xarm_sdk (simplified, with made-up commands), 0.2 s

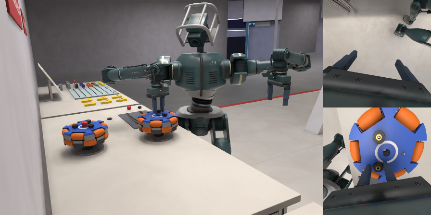R 319 -227 121, 0 1 -100, 70 -72 0, 34. L 361 339 173, 0 -1 -100, -96 -27 0, 110. Base. Camera 1619 -89 480, -96 -9 -26, -8 100 -4
right.set_servo_cartesian([318.8, -226.7, 121.3, -179.7, -0.5, 44.1])
right.set_gripper_position(266)
left.set_servo_cartesian([361.0, 339.1, 173.2, 179.8, -0.3, -74.5])
left.set_gripper_position(850)
base.move(0.0, 0.0, 0.0)

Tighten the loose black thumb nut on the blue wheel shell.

right.set_servo_cartesian([318.9, -226.5, 121.4, -179.7, -0.5, 44.0])
left.set_servo_cartesian([361.2, 339.5, 173.0, 179.8, -0.3, -74.5])
